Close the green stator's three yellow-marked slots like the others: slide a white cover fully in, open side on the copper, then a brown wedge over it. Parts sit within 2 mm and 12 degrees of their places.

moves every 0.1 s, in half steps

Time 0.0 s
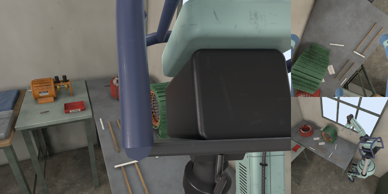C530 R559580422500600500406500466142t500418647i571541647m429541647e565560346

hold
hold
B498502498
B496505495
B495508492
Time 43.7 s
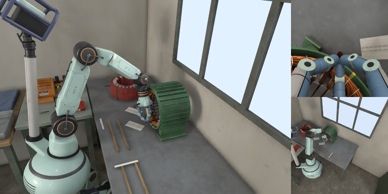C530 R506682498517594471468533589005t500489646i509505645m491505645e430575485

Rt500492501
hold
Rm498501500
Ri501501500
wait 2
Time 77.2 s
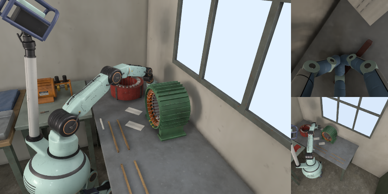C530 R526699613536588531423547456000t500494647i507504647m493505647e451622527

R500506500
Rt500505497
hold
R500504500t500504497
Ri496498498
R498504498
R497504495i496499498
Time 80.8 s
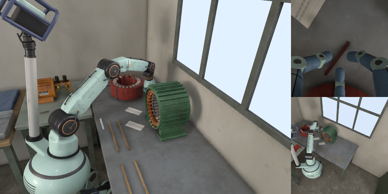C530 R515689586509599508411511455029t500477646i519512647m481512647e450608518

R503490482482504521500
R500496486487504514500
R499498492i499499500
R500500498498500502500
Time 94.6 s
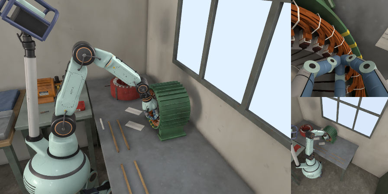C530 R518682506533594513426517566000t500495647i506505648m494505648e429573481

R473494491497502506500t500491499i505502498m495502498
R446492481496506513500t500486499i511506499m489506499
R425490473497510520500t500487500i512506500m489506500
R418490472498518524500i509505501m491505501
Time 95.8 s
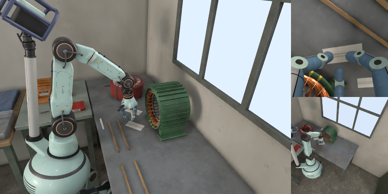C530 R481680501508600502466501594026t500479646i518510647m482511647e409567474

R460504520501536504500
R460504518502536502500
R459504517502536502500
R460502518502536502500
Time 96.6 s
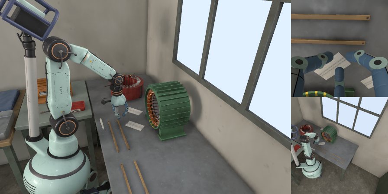C530 R463682509506600498520500598026t500479646i518511647m482511647e403566469

R460502520502536502500
R460504520500536502500
R460504518500536500500
R460504518500536500500
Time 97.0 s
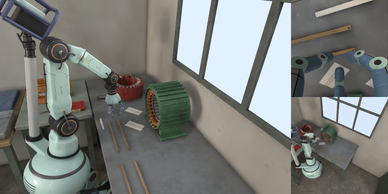C530 R454682513505600497545500589026t500479646i518511647m482511647e402566467

R459504517502536500500
R458504519502538502500
R460504520500538502500
R460504520500536500500
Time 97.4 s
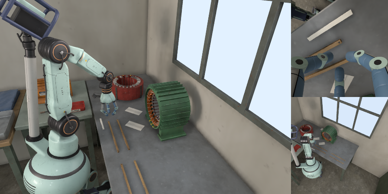C530 R445683517504600496568500573026t500479646i518510647m482511647e402566465

R460504520500536500500
R460504518500536500500
R462506518500536500500
R465512516500536502500
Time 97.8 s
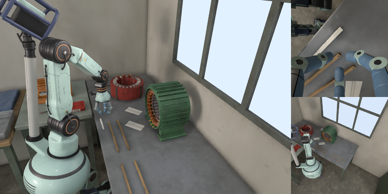C530 R437684521504600494585500552026t500479646i518510647m482511647e404566465

R469518513500534502500
R476518510500526500500
R485512506500516500500
R493506503500508500500
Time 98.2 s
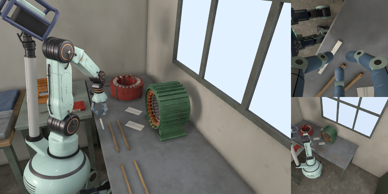C530 R431687523502600493594500535026t500479646i518510647m482511647e406566467

hold
hold
R500500500
R500504500
R500518498
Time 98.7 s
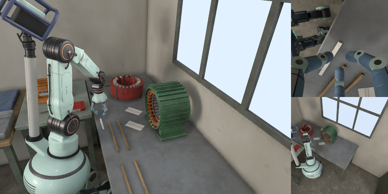C530 R431688523502600493594500534026t500479646i518510647m482511647e406566468

R501532496500498500500
R500542498
R500542498
R500534498
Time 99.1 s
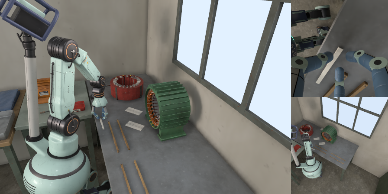C530 R431696523502600493594500534026t500479646i518511647m482511647e409567474

R498524498
R498518500
R498514498
hold
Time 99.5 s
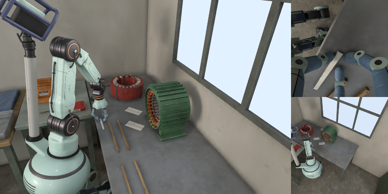C530 R431699523502600494594500534025t500480646i517511645m482511647e410568476

Rt500499501i502500502
Rt500498501
Ri503500502
Rt500503501i499499502m504497500
hold
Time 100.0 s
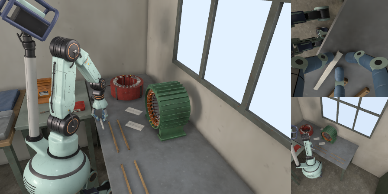C530 R431699523502600494594500534023t500480646i516510645m483510647e410568476

Rm504497500
Rt500505500i498498501m505498500
R502514498i498498501m505498500
Rt500505500i498498501m505498500
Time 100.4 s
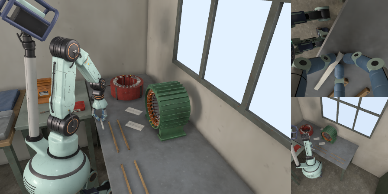C530 R431699523502600494594501534013t500485646i513508646m488507647e410568476

Rt500504500i498498501m505497500
Rt500499500i498498501m505497500
Ri497498501m505497500
Rm505497500
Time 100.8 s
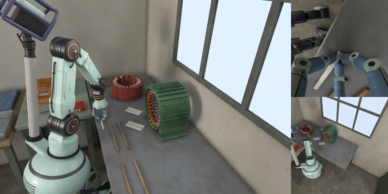C530 R431699523502600494594500534008t500484646i510505646m492504647e410568476

Ri497499501m505497500
Rt500499501i497499501
Ri497499501
Ri496498501
Ri496498500
Rt500503499i497499498m505498497
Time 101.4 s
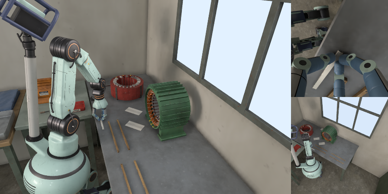C530 R431699523503600494594500534004t500484646i507504646m494503647e410568476

Rt500506498i494497496m509496495
hold
R498512498
R498506498t500505498
R498500498
R498488498
R500478498i493497496m508496495
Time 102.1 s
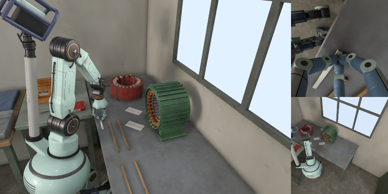C530 R431698522502600493594500534001t500488645i507502646m495502646e409568475

R500468500t500503499i491497496m509496495
R500464500t500504498i490497495m510495494
R500468500t500505498i489496494m511494493
R500476500m512494493
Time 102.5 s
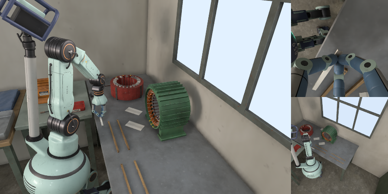C530 R431691522502600493594500534000t500487645i507502646m495501646e407567469

hold
hold
R500500500
hold
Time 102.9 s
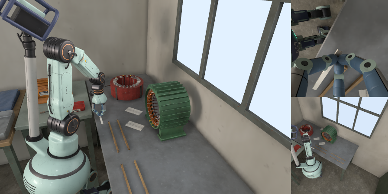C530 R431689522502600493594500534000t500487645i507502646m496501647e406566468

R502500500500498500500
R509498495502492500500
R516496491504484503500
R525494484506476503500
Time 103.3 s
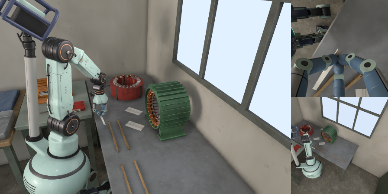C530 R434688521502600495591501542000t500487645i507502646m496501647e405566467

R534492481506468503500
R538490480506462503500
R538490480508462501500
R538492478508462501500
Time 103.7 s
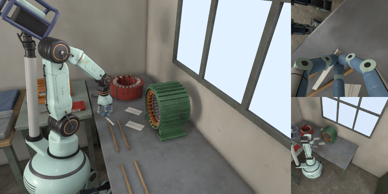C530 R442686517500600501576499565000t500487645i507502646m496501647e402566465

R538492478508462501500
R538490478508462499500
R538490478508462499500
R536492478506462499500
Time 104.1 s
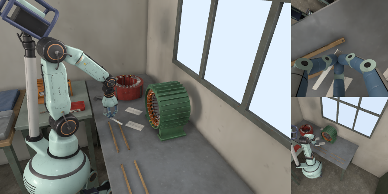C530 R450684512498600507555495583000t500487645i507502646m496501647e399566465

R538492478507462497500
R538492478509464497500
R538490478509462497500
R538490478509462497500
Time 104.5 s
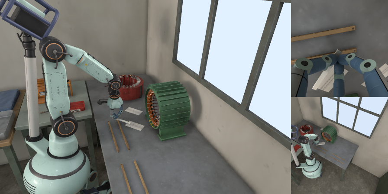C530 R458682508497599513530488595000t500487645i507502646m496501647e399566468

R538492480509462495500
R538492480509462495500
R538490478509462495500
R538492478509464495500
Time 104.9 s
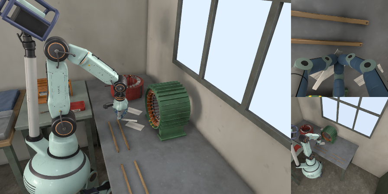C530 R466680503495598519502481598000t500487645i507502646m496501647e402567472

R540492478509464493500
R542492481509462493500
R545492483509464493500
R554498491507470493500
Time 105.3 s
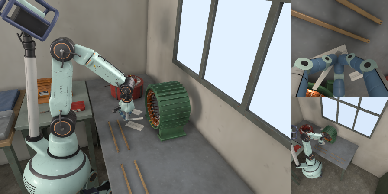C530 R476679500493597525476474593000t500487645i507502646m496501647e408567474

R560502502505476495500
R549504508503486496500
R531506509
R513504504
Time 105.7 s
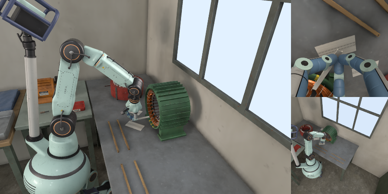C530 R485680501493596526467473591000t500487645i507502646m496501647e418569476

hold
hold
hold
R510500504
R521500508502500500500
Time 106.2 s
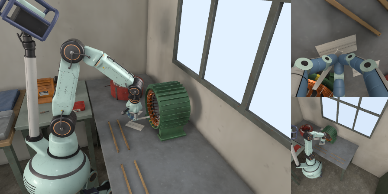C530 R486680501493596526467473591000t500487645i507502646m496501647e419570476

R531502511
R534504512
R533502512
R527500511
